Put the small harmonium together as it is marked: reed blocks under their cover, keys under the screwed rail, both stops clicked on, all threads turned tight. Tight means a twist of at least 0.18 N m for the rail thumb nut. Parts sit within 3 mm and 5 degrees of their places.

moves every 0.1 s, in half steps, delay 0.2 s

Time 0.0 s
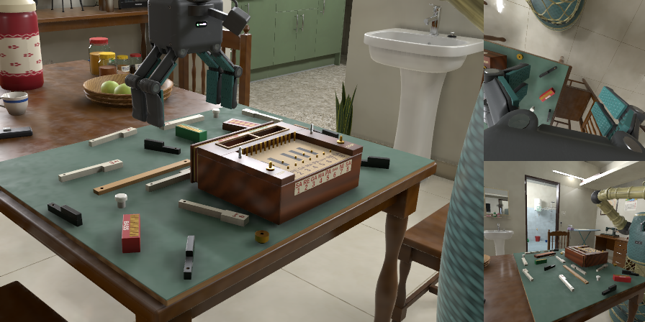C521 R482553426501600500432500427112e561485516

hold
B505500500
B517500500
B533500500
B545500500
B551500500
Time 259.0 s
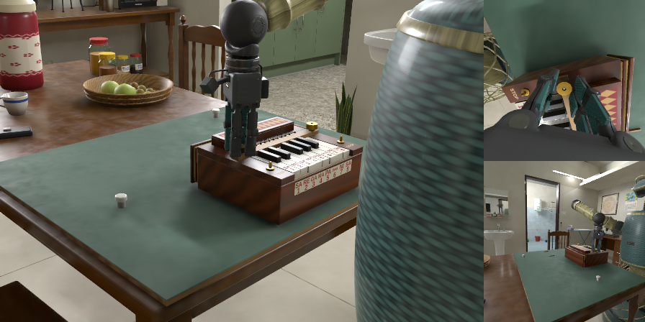C521 R500592508500600500463500593031e595498571

R499500497500392500500
R500502500500394500500
R500500500500394500500
R499500497500394500500e498530511
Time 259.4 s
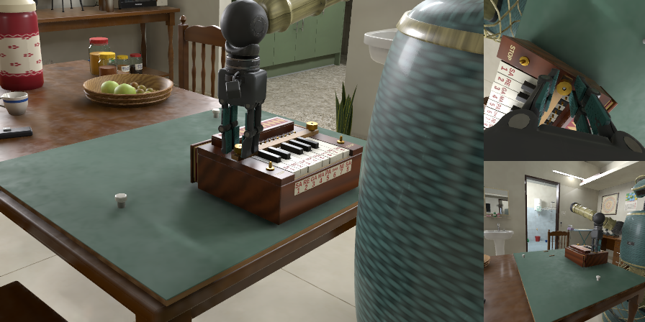C521 R500592508500600500413500548031e596505574

R498500499500392500500
R500500500500394500500
R500500500500394500500
R499500497500394500500e497524508
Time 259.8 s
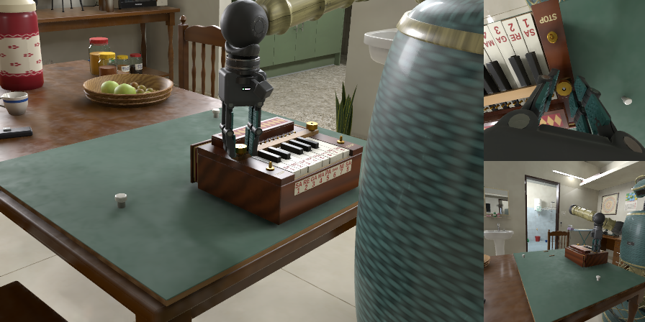C521 R500592508500600500408500462031e596511576

R498500499500394500500
R500500500500392500500e497528508
R501500498500406500500
R500500500502424501500
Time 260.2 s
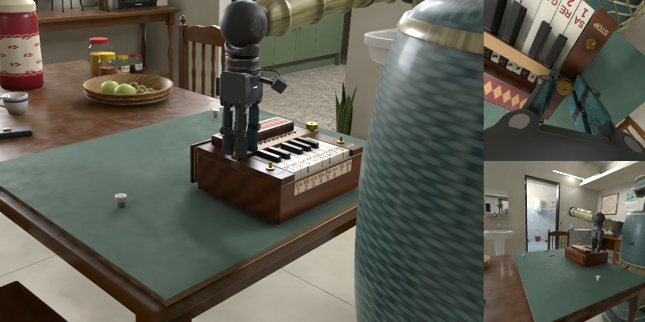C521 R500592508501600500462500407031e595515578

R500500500502452501500
R500500500500480500500
hold
R498500499500500500469
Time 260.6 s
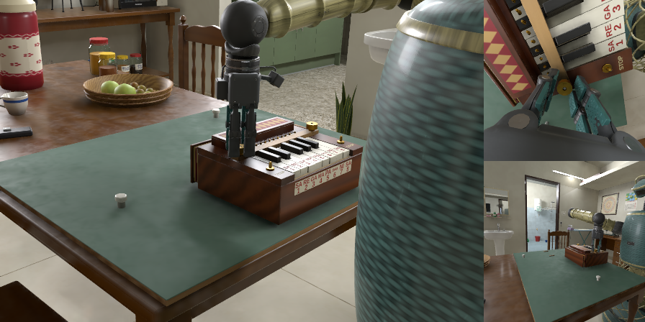C521 R500592508500600500518500402031e595519579

hold
hold
hold
R500498500500502500500
